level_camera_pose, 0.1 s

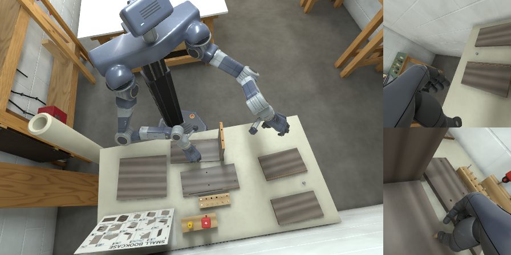R -66 1192 321, 4 100 1, 63 -1 -78, 6, tips 15 32 125, 15 63 125, 6 43 74, -10 40 66, -21 39 60. L 317 914 370, 8 98 16, -89 0 45, 62, tips 15 -8 124, 21 -85 126, 4 -85 125, -12 -86 121, -27 -88 109. Base. Camera 2031, -7 91 40, 100 8 0
R483798330504600501563499422006t500500500i500500500m500500500r500500500l500500500 L579728343508598516411500545062t500500500i500500500m500500500r500500500l500500500 B500500500

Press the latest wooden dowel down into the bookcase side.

R484798329504600501563499422006l499500500 Lt500501501m500499500l499500499
